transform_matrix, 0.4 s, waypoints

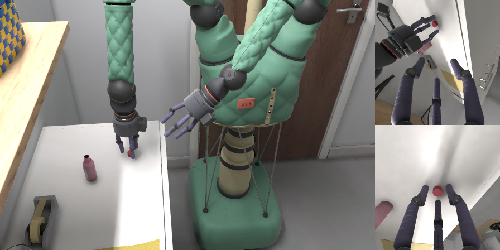R 330 -470 25, 0 0 -100, -76 65 0, 42. L 391 -337 156, 9 -75 -66, -8 65 -75, 60. Camera 1192 -362 845, -76 7 -64, 9 100 0
right matrix: -0.649 -0.761 -0.002 0.330 -0.761 0.649 0.002 -0.470 0.000 0.003 -1.000 0.025; gripper: 0.042
left matrix: -0.992 -0.079 0.095 0.391 -0.123 0.654 -0.746 -0.337 -0.003 -0.752 -0.659 0.156; gripper: 0.060

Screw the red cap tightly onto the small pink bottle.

right matrix: -0.648 -0.761 -0.001 0.330 -0.761 0.648 0.000 -0.470 0.001 0.001 -1.000 0.014
left matrix: -0.992 -0.079 0.095 0.391 -0.123 0.654 -0.747 -0.336 -0.003 -0.753 -0.658 0.156
